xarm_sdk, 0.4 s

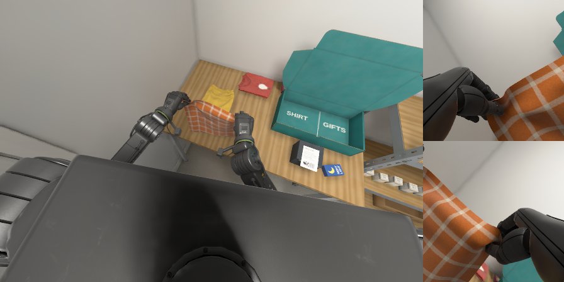R 426 -34 1063, 66 8 -74, 74 9 67, 0, tips 13 39 102, 17 48 105, 3 45 104, -11 42 102, -23 43 91. L 474 177 1072, 64 -30 -71, -72 9 -69, 0, tips 13 -34 106, 18 -41 105, 7 -40 107, -10 -38 102, -23 -40 92. Base. Camera 110 12 1538, 40 7 -91, 18 -98 0
right.set_servo_cartesian([425.8, -34.2, 1063.4, 138.1, 0.0, 96.6])
right.set_gripper_position(0)
right.move_thumb(12.9, 38.7, 102.3)
right.move_index(17.3, 48.4, 105.4)
right.move_middle(3.1, 44.6, 104.0)
right.move_ring(-10.7, 41.9, 102.1)
right.move_little(-23.5, 42.9, 91.5)
left.set_servo_cartesian([473.9, 176.8, 1071.9, -135.7, -9.0, -106.1])
left.set_gripper_position(0)
left.move_thumb(12.8, -34.2, 105.9)
left.move_index(18.1, -41.5, 105.3)
left.move_middle(6.7, -40.4, 106.7)
left.move_ring(-10.3, -37.9, 102.0)
left.move_little(-23.4, -39.7, 92.2)
base.move(0.0, 0.0, 0.0)

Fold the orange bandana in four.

right.set_servo_cartesian([414.8, -11.1, 1055.6, 138.2, 0.1, 96.1])
right.move_thumb(14.8, 51.3, 96.1)
right.move_index(16.7, 36.5, 100.5)
right.move_middle(3.5, 40.9, 102.3)
left.set_servo_cartesian([464.8, 201.0, 1066.4, -135.5, -8.4, -105.6])
left.move_thumb(15.5, -61.4, 95.0)
left.move_index(16.7, -28.9, 99.8)
left.move_middle(4.6, -32.0, 102.2)
left.move_ring(-10.3, -37.6, 101.7)
left.move_little(-23.4, -39.6, 92.2)
